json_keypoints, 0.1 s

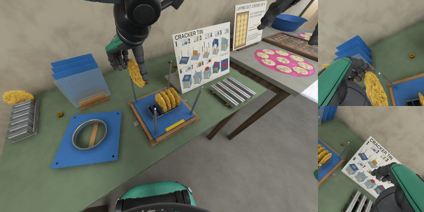R 442 -379 370, 1 1 -100, 87 49 1, 96, tips 15 -12 123, 21 106 124, 4 106 125, -13 107 122, -28 104 102. L 482 27 256, 6 -7 -100, -79 -61 0, 87, tips 14 7 124, 21 -99 125, 4 -91 125, -13 -90 122, -28 -91 108. Base. Head -7 42. Camera 152 -10 474, 62 -9 -78, -12 -99 2
{"right": {"points": [441.8, -379.3, 490.5, 391.7, -406.8, 370.1, 493.0, -350.4, 370.9], "thumb": [15.0, -12.0, 123.1], "index": [21.1, 105.7, 124.2], "middle": [4.0, 106.3, 125.3], "ring": [-12.5, 106.7, 121.6], "little": [-28.1, 104.4, 102.2]}, "left": {"points": [475.1, 34.5, 375.1, 439.5, -6.4, 255.4, 524.2, 59.5, 255.8], "thumb": [13.7, 7.4, 124.4], "index": [21.1, -98.6, 124.9], "middle": [4.2, -91.3, 125.5], "ring": [-13.0, -89.9, 121.7], "little": [-27.7, -91.1, 108.4]}, "base": [0.0, 0.0, 0.000], "head": [-0.122, 0.737]}

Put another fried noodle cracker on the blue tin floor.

{"right": {"points": [442.2, -379.5, 490.2, 392.2, -406.9, 369.7, 493.5, -350.4, 370.6]}, "left": {"points": [469.5, -19.3, 350.7, 434.6, -52.1, 231.3, 514.9, -6.0, 231.1], "thumb": [14.5, -3.9, 126.9], "index": [20.3, -88.1, 126.0], "middle": [4.1, -91.9, 125.5], "ring": [-12.5, -90.6, 121.7], "little": [-27.8, -91.1, 108.2]}, "base": [-0.2, 0.0, 0.000], "head": [-0.122, 0.735]}
